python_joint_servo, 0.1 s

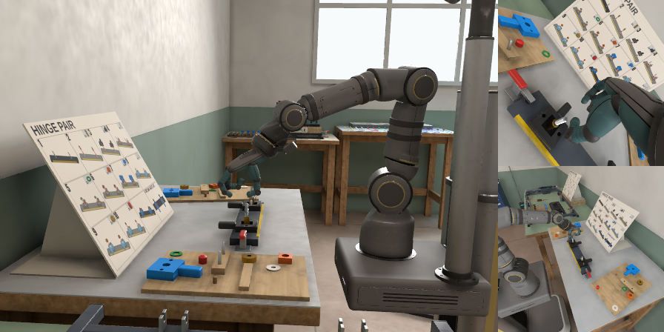R joints 9 -14 29 123 1 32 10, 424 148 86, 3 1 -100, 98 19 3, 19, tips 14 18 90, 14 61 92, 5 37 62. Torso joints 402. Base. Camera 336 1143 327, 7 -98 -17, -100 -7 2
arm.servo_j([0.160, -0.250, 0.506, 2.138, 0.019, 0.554, 0.172])
arm.gripper.move(0.019)
arm.move_thumb(0.014, 0.018, 0.090)
arm.move_index(0.014, 0.061, 0.092)
arm.move_middle(0.005, 0.037, 0.062)
torso.move(0.402)
base.move(0.000, 0.000, 0.000)

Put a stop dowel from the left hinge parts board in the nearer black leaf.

arm.servo_j([0.263, -0.058, 0.881, 1.970, -0.425, 0.648, 0.770])
